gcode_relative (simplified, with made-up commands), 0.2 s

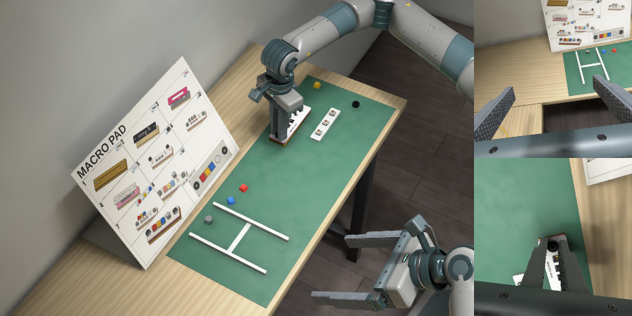R 564 -435 36, 1 0 -100, 52 -86 0, 18. L 534 153 320, 69 -43 -58, -57 -82 -7, 128. Base. Camera 721 806 1423, -2 -64 -76, -100 8 -4

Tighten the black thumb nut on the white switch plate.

T1 G91 G1 X0.0 Y-0.1 Z0.0 A0.4 B0.3 C-21.9 S0.0
